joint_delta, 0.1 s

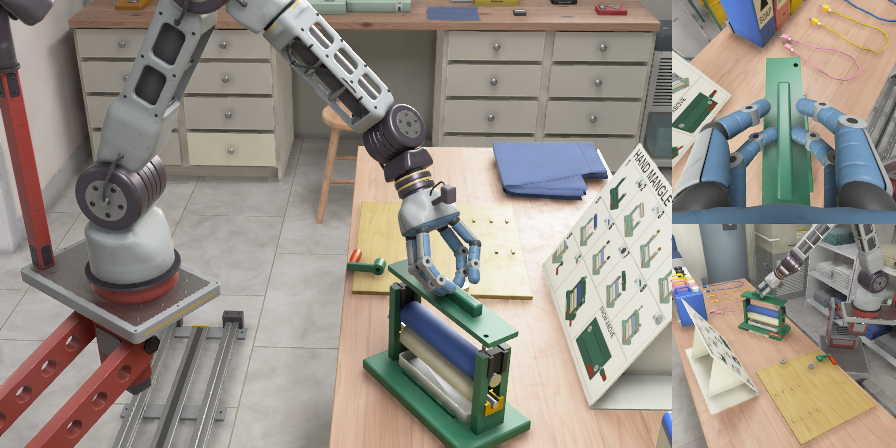R joints 65 22 114 112 -30 12, 437 -597 235, -22 -63 -75, -94 34 -1, 28, tips 19 -22 146, 18 22 146, -18 14 144, -18 -14 145. Torso joints 404. Base. Camera -551 -1165 947, 68 55 -47, 63 -78 -1

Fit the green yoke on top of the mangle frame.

R500508506480504524501t500500500i500500500m500482492r500518492 B500500500
